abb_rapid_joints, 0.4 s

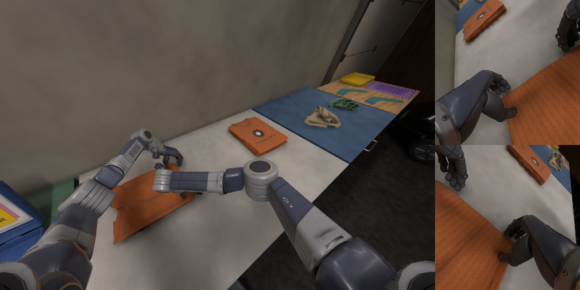R joints -22 71 -93 55 49 -92 128, 473 132 827, -4 14 -99, 70 -70 -12, 45, tips 15 16 125, 21 77 125, 4 77 125, -12 78 122, -28 80 109. L joints 28 65 -62 34 82 -72 -61, 631 242 828, -13 7 -99, -52 84 13, 45, tips 15 -16 124, 21 -77 126, 4 -77 125, -12 -78 121, -27 -79 109. Torso joints 582. Base. Head 0 42. Camera 118 2 1450, 74 0 -67, 0 -100 0
T_ROB_R: MoveAbsJ [-22.3,71.4,-92.6,54.8,49.4,-92.2,128.4], vmax, fine, tool0;
T_ROB_R: g_MoveTo 45.4;
T_ROB_R: Set_thumb [15.1,16.5,124.5];
T_ROB_R: Set_index [21.0,77.0,125.4];
T_ROB_R: Set_middle [4.0,76.8,125.2];
T_ROB_R: Set_ring [-12.3,77.7,121.5];
T_ROB_R: Set_little [-27.8,79.6,109.1];
T_ROB_L: MoveAbsJ [28.3,65.5,-62.0,33.8,82.0,-71.5,-61.3], vmax, fine, tool0;
T_ROB_L: g_MoveTo 45.5;
T_ROB_L: Set_thumb [15.0,-16.4,124.2];
T_ROB_L: Set_index [20.9,-76.6,125.7];
T_ROB_L: Set_middle [4.0,-77.0,125.3];
T_ROB_L: Set_ring [-12.1,-77.8,121.5];
T_ROB_L: Set_little [-27.5,-79.3,108.9];
Set_torso [582.2];
Set_base [0.0,0.0,0.0];
Set_head [0.0,42.0];

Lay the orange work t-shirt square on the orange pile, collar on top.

T_ROB_R: MoveAbsJ [-22.4,71.2,-92.6,54.6,49.3,-92.0,128.4], vmax, fine, tool0;
T_ROB_R: g_MoveTo 45.3;
T_ROB_R: Set_thumb [15.0,16.2,124.5];
T_ROB_R: Set_index [21.1,77.2,125.4];
T_ROB_R: Set_middle [4.1,76.9,125.2];
T_ROB_R: Set_ring [-12.4,77.8,121.5];
T_ROB_R: Set_little [-27.7,79.7,109.1];
T_ROB_L: MoveAbsJ [28.1,65.3,-61.9,33.4,81.9,-71.2,-61.6], vmax, fine, tool0;
T_ROB_L: g_MoveTo 44.3;
T_ROB_L: Set_thumb [15.0,-17.4,124.2];
T_ROB_L: Set_index [21.0,-76.6,125.2];
T_ROB_L: Set_middle [3.9,-77.6,125.3];
T_ROB_L: Set_ring [-12.2,-78.4,121.4];
T_ROB_L: Set_little [-27.4,-79.5,108.9];
Set_base [0.1,-0.2,0.0];
